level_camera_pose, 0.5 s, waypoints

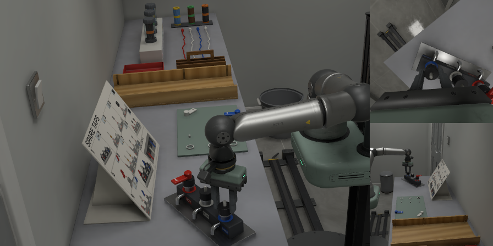R 40 820 1088, 0 100 0, -88 0 47, 35. Base. Camera 1710, -4 46 89, 100 8 0
R510705522500600500412500547035 B500500500

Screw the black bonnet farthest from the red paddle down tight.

R510705522500600500415500552046
